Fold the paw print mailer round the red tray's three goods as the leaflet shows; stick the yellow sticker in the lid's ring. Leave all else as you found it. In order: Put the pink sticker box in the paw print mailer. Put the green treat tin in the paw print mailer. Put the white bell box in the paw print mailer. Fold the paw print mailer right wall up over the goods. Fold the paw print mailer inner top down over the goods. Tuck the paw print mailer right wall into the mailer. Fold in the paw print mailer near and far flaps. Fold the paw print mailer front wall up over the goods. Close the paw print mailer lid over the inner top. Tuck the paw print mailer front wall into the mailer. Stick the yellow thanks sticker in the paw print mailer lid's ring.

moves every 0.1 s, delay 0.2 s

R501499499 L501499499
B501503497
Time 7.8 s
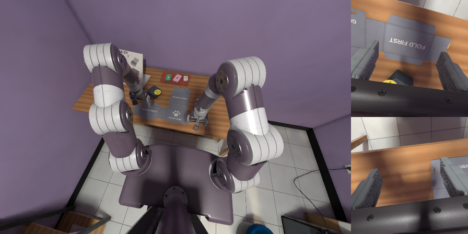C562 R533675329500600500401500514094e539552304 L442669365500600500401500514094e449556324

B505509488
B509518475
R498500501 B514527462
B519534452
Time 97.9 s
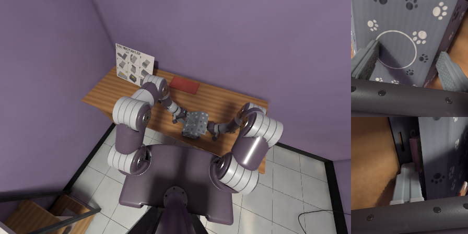C562 R548717338426564522439423518000e584613313 L526696346566572481430569520094e478591332

R532489489497500488500 L502504498501500504500
R535488488495500484500 L502505498502500505500
R533495489494500482500 L502506498502500506500
R526504491494499481500 L501506498502500507500
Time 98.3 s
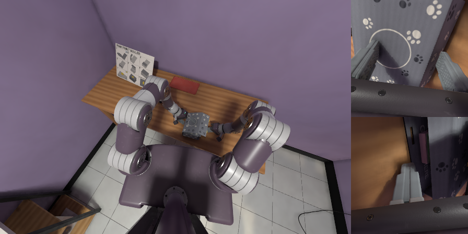C562 R558714334435573520430432520000e587606310 L526699345563576482427565521094e480592331

R514506496494499480500 L501508499503500508500
R500504500494500480500 L501508499503500508500
R489503502494500480500 L501507499502500507500
R483504504494500481500 L501506499502500507500
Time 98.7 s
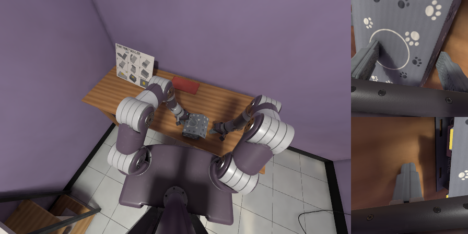C562 R566716332461591512412459525000e582595311 L527703345553583485420556523094e485591329

R479503505494500482500 L500504499
R477502506495500483500 L500502498
R478501506496499485500 L500502498
R480500505497499488500
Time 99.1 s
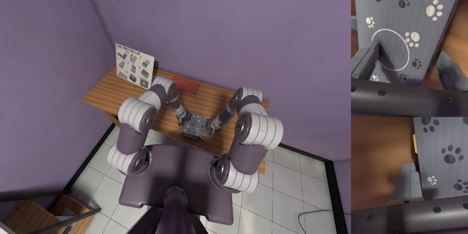C562 R558717335487599504405487528000e564592319 L528704345549586486417550524094e488591329

R487498503498500494500
hold
hold
hold
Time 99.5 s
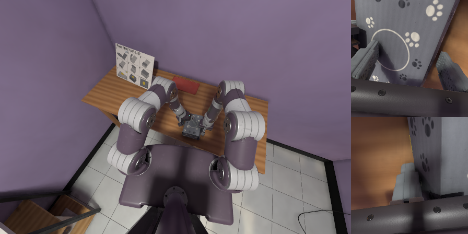C562 R554718336499600500404499528000e554591325 L528704345549586486418551524094e488592329

hold
R499499500
hold
R498499501501500503500
R496498501503500508500
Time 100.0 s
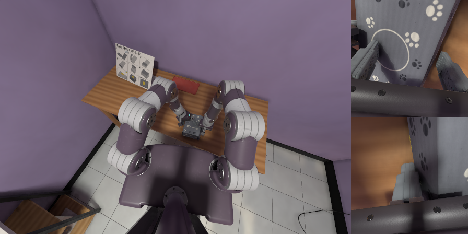C562 R553718336498600500404498528000e554591326 L528704345549586486417551524094e488592329

R494498501504500511500
R493497501504500513500 L499502498
R493498501503500510500 L499503498
R494498502
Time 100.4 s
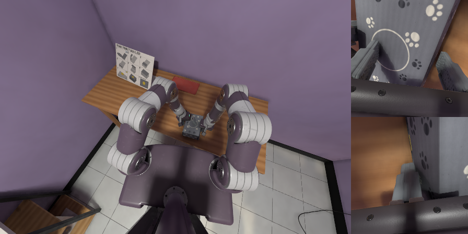C562 R552718336489599503405488528000e557592321 L528704345549586486417551524094e488592329

R496498501 L499503499
hold
hold
R498498500 L500503498
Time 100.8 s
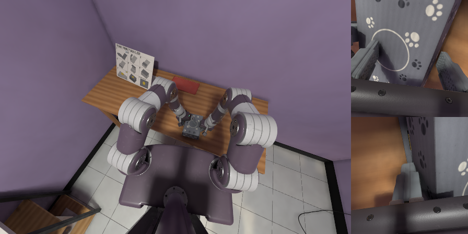C562 R550718337480598506406480528000e559593318 L528705345549586486418551524094e487592329

R496498501 L500504498
R497499500 L499506498
R498499500 L499507499
R499499500 L499507499
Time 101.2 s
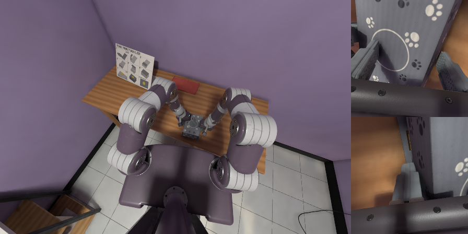C562 R549718337480598506406480528000e559593318 L528705345550586486418552524094e487592329

R499500500 L499506499
hold
L499507499
hold
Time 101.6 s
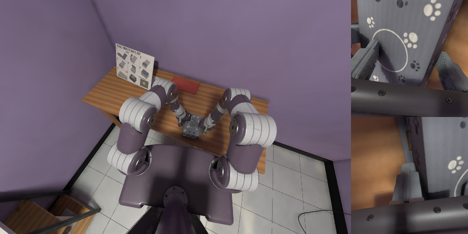C562 R549718338480598506406480528000e559594319 L529706346550585486418552524094e487594330

R501500499
R504499498
R506499498
R504499498
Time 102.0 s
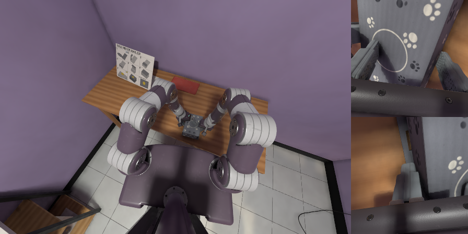C562 R549718338480598506406479528000e559594319 L529706346551585486419553524094e487594330

hold
hold
R500500500
L498506499
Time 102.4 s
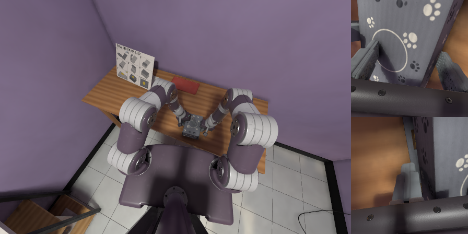C562 R551718337480598506406479528000e561593318 L529706346551585486419553524094e487594330

L498504499
L498503499
R500499499 L498501499
R501498499 L498499499
R502497499 L496497499
R503497498 L495495500
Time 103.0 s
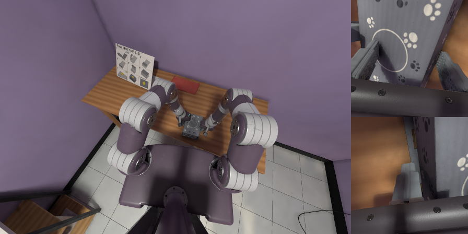C562 R551718337480598506406479528000e561593318 L528706345550586486418552524094e487593329

hold
hold
hold
hold
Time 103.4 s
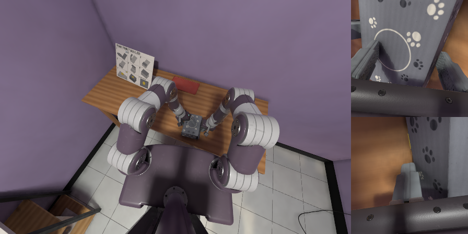C562 R552717336480598506406479527000e561593317 L527705345548586486417550524094e487592329

hold
R498500500 L501500498
R496501500 L503501498
R495501500 L503501498
R495500501 L502501499
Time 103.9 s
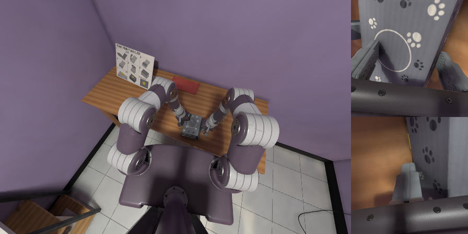C562 R552717336480598506406479528000e561593317 L527705345548587486417550524094e487592329

R495499501 L501502499
R496499501 L501503499
R497500500 L501504499
L501506499
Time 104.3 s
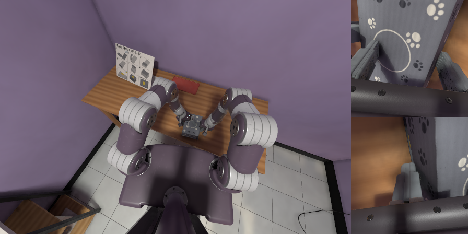C562 R550717337481598506406480528000e560593318 L528705345548587486417550524094e488592329

L501506499
R499500500 L501506499
hold
R498500500 L501507499500500501500
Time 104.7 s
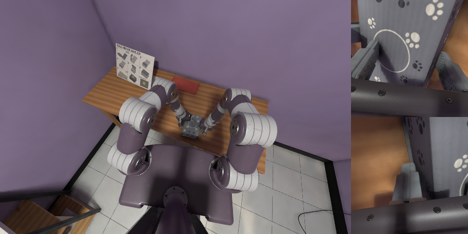C562 R550718337481598506406480528000e560594318 L528706345549586486417550524094e488593329

hold
R497500500 L500508498
R498500500
R499500500
R502500499 L501509498
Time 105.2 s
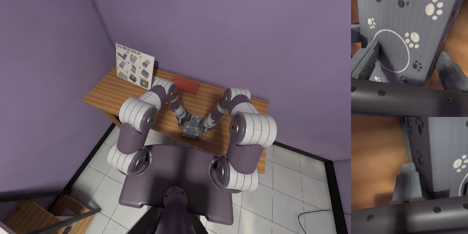C562 R549718338481598506406480528000e559594319 L528706346549586486417551524094e488593330

R504500498
hold
R502499500
hold
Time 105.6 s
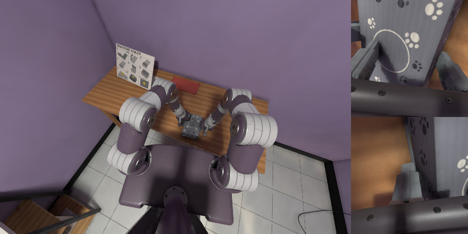C562 R551718337480598506406479528000e561594318 L528706346550586486418551524094e488594330

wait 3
R501500500
R502500501
hold
hold
L501508498
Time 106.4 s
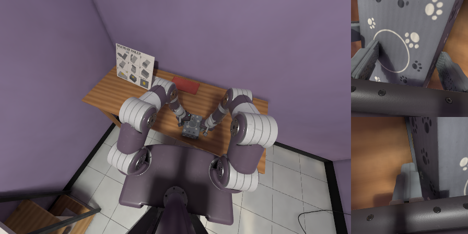C562 R551718337480598506406479527000e561594318 L528706346550586486418551524094e488594330

hold
R499500500 L500506498
R498499500 L499502499
R497499501 L498500499
R496499501
R496499500
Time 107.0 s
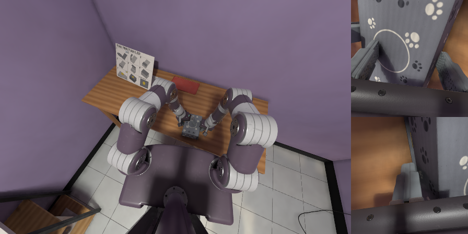C562 R550718337480598506406479528000e560593318 L528706345549586486418551524094e487593329

R495499500
hold
hold
hold
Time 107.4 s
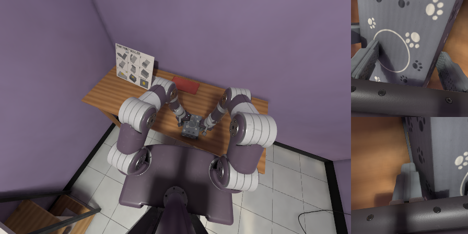C562 R549717338481598506406480528000e559593318 L527706345548586486417550524094e487593329

L500500499
L500498499
hold
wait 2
R498498500 L500498499
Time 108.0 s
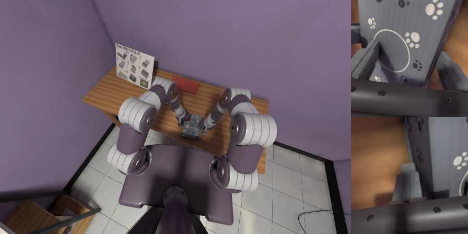C562 R549717337481598506406480528000e559593318 L527705345548587486417550524094e488592329

R498497500
R498497500
hold
R498498499
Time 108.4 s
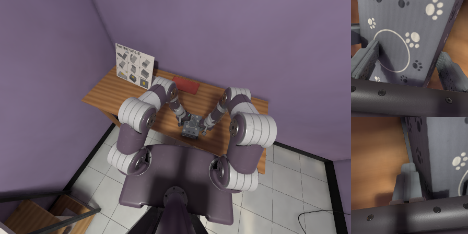C562 R549717338481598506406480528000e558593318 L527705345548587486417550524094e488592329

hold
hold
R497499500
R496499501
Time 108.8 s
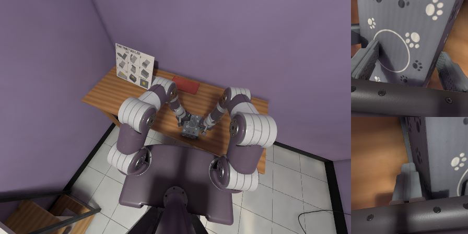C562 R549717337481598506406480528000e558592318 L527705345548587486417550524094e487592329

L500501499
R497499500
hold
hold
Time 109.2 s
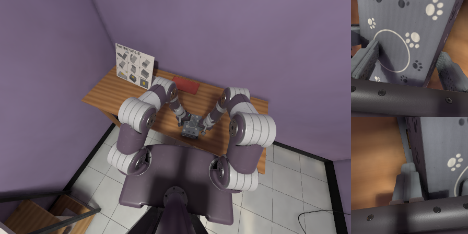C562 R548717338481598506406480528000e557593318 L527705345548587486417550524094e487592329

hold
R500499499
L501500499
R500500499 L501502499
R500501499 L500503499
R500502499 L500504499
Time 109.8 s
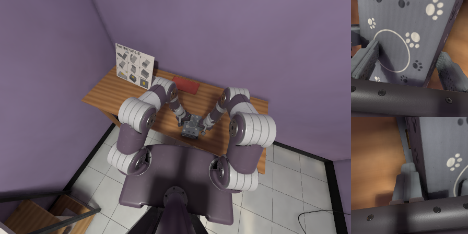C562 R548717338481598506406480528000e558593318 L527706345548587486417550524094e488592329

L500505499
R499501500 L500505499
L500506499
R501500499 L500507499
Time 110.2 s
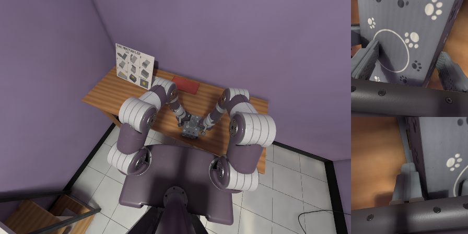C562 R548718338480598506406480528000e558594319 L528706345548587486417550524094e488593329

R502500499
R504499499
R505498498
hold
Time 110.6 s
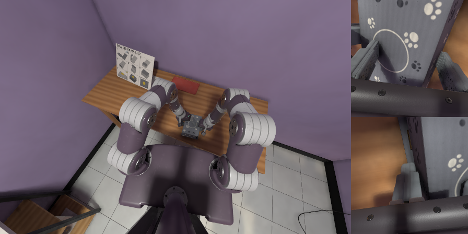C562 R549718338480598506406479528000e559594319 L528706346549586486417551525094e488594330

hold
R500500500
hold
hold
L500504499
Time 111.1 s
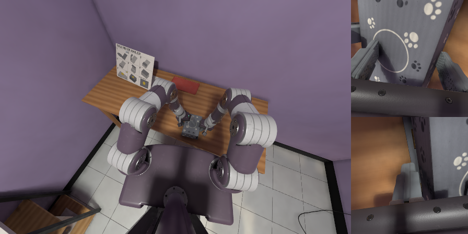C562 R550718338480598506406479528000e560594318 L528706346549586486417551525094e488594330

L499502499
L499500499
R501498499 L498498500
R502496498 L496496500
R503496498 L494494500
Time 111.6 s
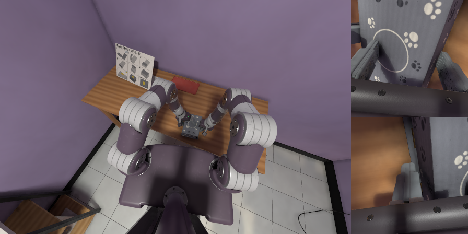C562 R550718337480598506406479528000e559594318 L527706345549586486417551524094e487593329

hold
hold
hold
R500499499
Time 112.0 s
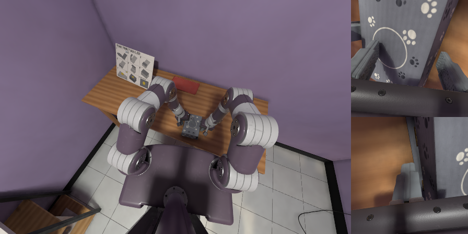C562 R551717337480598506406479528000e560593317 L526705345548587486417550524094e486592329

R500497498 L498496500
R502487498 L493480503500499500500
R504477497 L487465508501499500486
R504472497 L479470520504501502500
R502472499500500500514 L472484533507502504472
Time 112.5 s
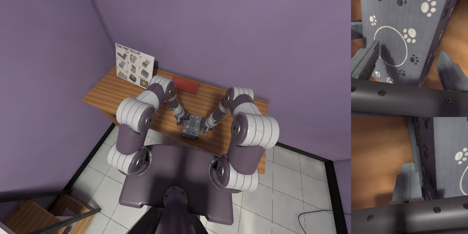C562 R551715337480598506406479528000e560590317 L524701346548587487417550524094e485588328

R497474503500500500508 L469493541509503505500
R491476506500500500510 L468496544510504505460
R487477508 L467496544510503505472
R485477509499499500511 L466496544511503506483
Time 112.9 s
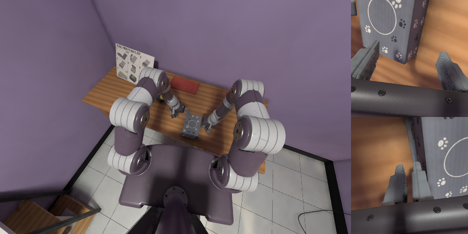C562 R552703337480598506406479527006e561579315 L514693359544590494415543530079e478581331

R484478509 L467496543511503506500
R484478509500500500507 L467496544511503505486
R484478510 L467496544510503505500
R486479509 L466496544511503506487
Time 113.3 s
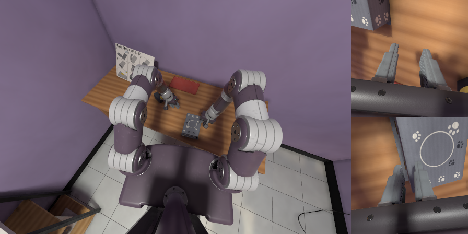C562 R545692341480598506406480527026e555568316 L498691380536593507414530541024e469583336

R491487505 L466497544511503506500
L467499544511503506500
L467502544510502505500
L466504543510502505491
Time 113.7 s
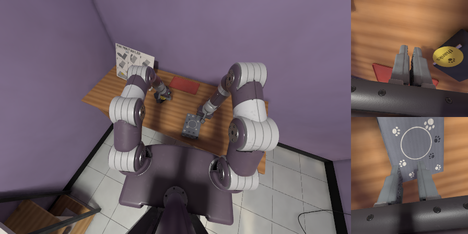C562 R541685345481598506406480527026e552564315 L485690396530594517414519548009e464586339

L466506542511503505500
L468507539510502505500
L479505524507501503500
hold
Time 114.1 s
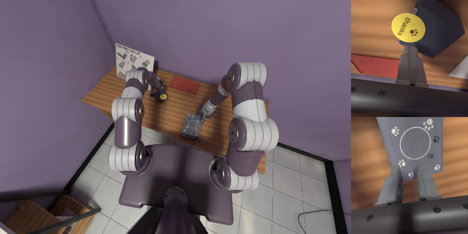C562 R540685345480598506406479527026e552564315 L469692417524592530416504554000e456600344

hold
hold
hold
hold
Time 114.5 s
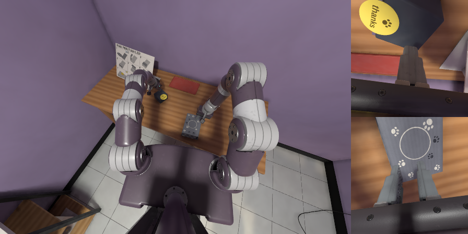C562 R540685345480598506406479527026e552564315 L465693421522591534416500554000e455601344

L501499499
hold
L501498499
hold
hold
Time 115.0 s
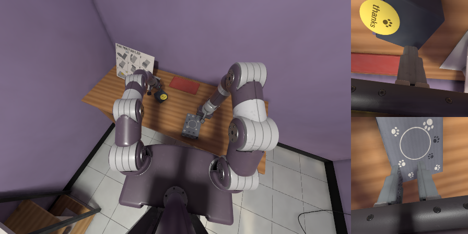C562 R540685345480598506406479527026e552564315 L466693421522591534416500554000e455601344

hold
R500500500
R499502505501503499500
R496506516503508497500
R492510528506513495500
R486513539510517494500
